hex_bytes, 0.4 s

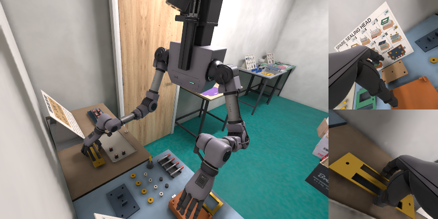R -388 769 711, -1 100 -1, -78 -1 -63, 56, tips 15 10 125, 24 81 125, 5 81 125, -11 40 66, -27 38 59. L 148 596 344, 0 100 0, 69 0 72, 96, tips 15 12 123, 26 -105 124, 5 -106 125, -16 -106 122, -40 -102 103. Base. Camera 795, 4 51 86, 100 -8 0

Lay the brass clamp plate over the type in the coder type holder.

8007FF77680080080096A8068A37E37F87997F880079E7EE7FF8017D07FF8017E2800800800800800800000800800800800800800800800800800800800800800800800800800
